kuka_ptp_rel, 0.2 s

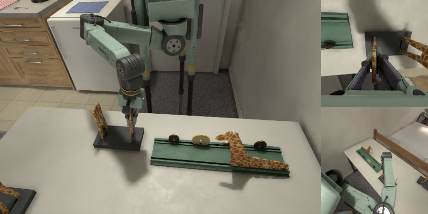R joints 91 107 -83 121 -77 92 45, 575 -220 132, -3 -12 -99, -25 -96 13, 5. Torso joints 616. Base. Camera 1120 -150 704, -72 6 -69, 13 99 -5

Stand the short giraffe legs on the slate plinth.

PTP_REL {A1 0.83, A2 -0.58, A3 0.38, A4 0.03, A5 0.24, A6 -0.41, A7 -0.64}
GRIP(0.0)
